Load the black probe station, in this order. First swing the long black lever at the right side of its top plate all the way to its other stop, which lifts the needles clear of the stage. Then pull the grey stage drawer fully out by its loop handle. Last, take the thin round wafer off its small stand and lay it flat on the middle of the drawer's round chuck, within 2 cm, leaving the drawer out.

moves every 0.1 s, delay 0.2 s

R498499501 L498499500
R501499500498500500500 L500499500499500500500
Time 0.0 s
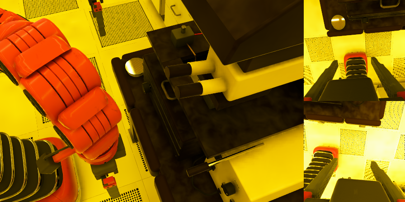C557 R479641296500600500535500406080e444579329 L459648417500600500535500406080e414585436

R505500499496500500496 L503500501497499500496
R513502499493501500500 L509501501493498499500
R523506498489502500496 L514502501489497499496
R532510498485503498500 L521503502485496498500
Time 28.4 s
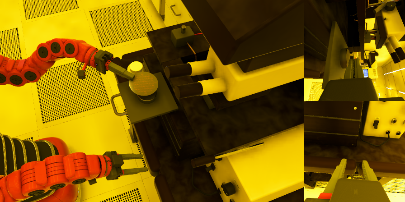C557 R495725333577557528534500406038e395696300 L486686394587508452507400496001e384706419

L500506497
L499503499
L499501500
L499500501
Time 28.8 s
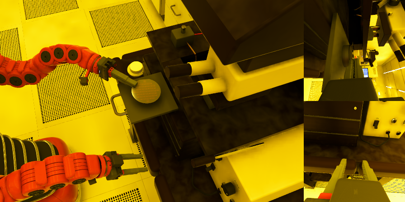C557 R495725333577557528534500406038e395696300 L488689389587507451506400496001e385707418

hold
hold
hold
L499499501
L499500502500500500513
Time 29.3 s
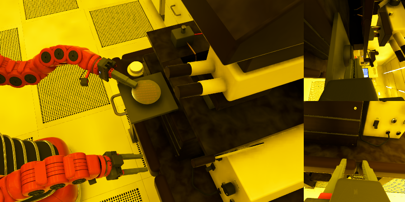C557 R495725333577557528534500406038e395696300 L488690389587507451507400496001e384708418

hold
hold
hold
L498499501500500500509
hold
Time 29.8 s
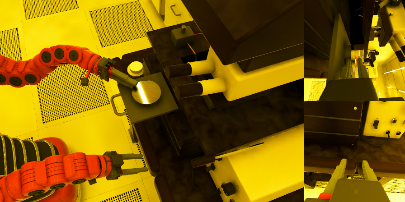C557 R495725333577557528534500406038e395696300 L488690389587508451507400496014e384708418

hold
L497499502
L493498503
L487497507
L480496512500500499507
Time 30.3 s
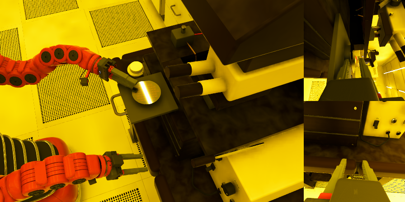C557 R495725333577557528534500406038e395696300 L488690389587508451507400496023e384708418

L470492518e480505506
L461487523500500499513e476503506
L454485526e473502507
L454482527500501500503e474500510
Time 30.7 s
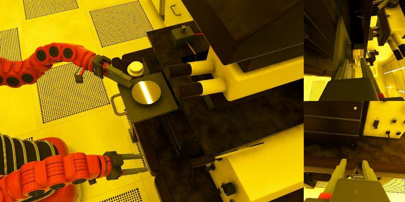C557 R495725333577557528534500406038e395696300 L483690392587508451507400496028e379709420

L462485522e480499509
L473490515e487499506
L486493508
L494497503
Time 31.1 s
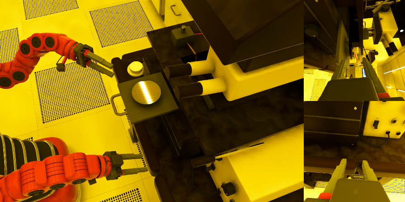C557 R495725333577557528534500406038e395696300 L467685401587508451507400496039e369710422

hold
hold
hold
hold
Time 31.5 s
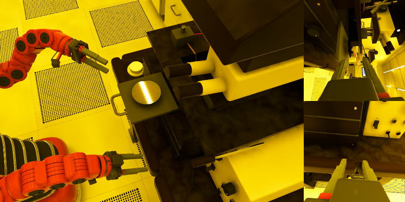C557 R495725333577557528534500406038e395696300 L462683404587508451507400496039e367709423

hold
hold
hold
hold
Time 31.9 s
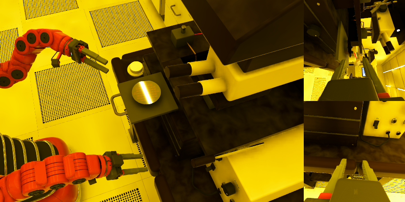C557 R495725333577557528534500406038e395696300 L462683404587508451507400496039e367709423

hold
hold
hold
hold
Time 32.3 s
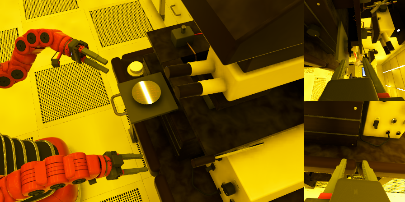C557 R495725333577557528534500406038e395696300 L462683404587508451507400496039e367709423

done
